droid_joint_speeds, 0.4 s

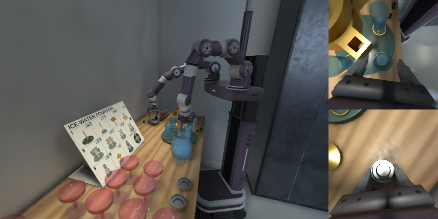R joints 2 81 19 39 21 47 56, 552 -147 33, -8 27 -96, 96 28 -1, 58. L joints 12 44 37 88 29 33 12, 360 191 113, -25 -33 -91, -78 62 -1, 80. Torso joints 848. Base. Camera 622 1030 507, -12 -95 -30, -99 12 1

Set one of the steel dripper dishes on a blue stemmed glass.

[-0.07, -0.75, 0.41, 0.83, -0.17, -0.26, -1.08, 0.49, 0.26, -0.41, 0.01, 0.07, -0.14, 0.19, 0.39, 0.15, 0.012, 0.000, 0.000, 0.000]
